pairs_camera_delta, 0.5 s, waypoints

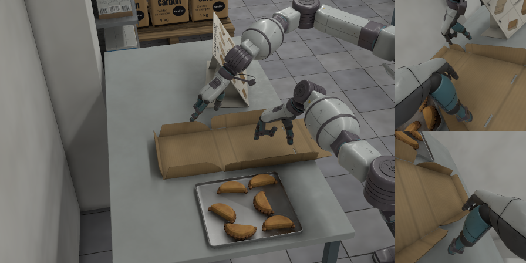R 31 -76 1962, -24 65 72, -74 35 -57, 75, tips 21 -7 153, 21 123 155, 9 55 93. L 282 25 1825, 4 80 60, 96 14 -25, 72, tips 21 5 153, 21 -120 155, 8 -54 93. Base. Camera 1195, -5 -80 -60

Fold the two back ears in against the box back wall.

R: position x=+1 y=+27 z=+26 rotation rx=+0.2 ry=-0.4 rz=+0.4 grip=+1 thumb thumb_x=+0 thumb_y=-1 thumb_z=+0 index index_x=+0 index_y=-1 index_z=+0 middle middle_x=+0 middle_y=+0 middle_z=+0 | L: position x=+2 y=+30 z=+23 rotation rx=-0.1 ry=-0.1 rz=+0.0 grip=+1 thumb thumb_x=+0 thumb_y=+0 thumb_z=+0 index index_x=+0 index_y=+0 index_z=+0 middle middle_x=+0 middle_y=+0 middle_z=+0 | base forward=+0 left=+0 turn_left=+0.0
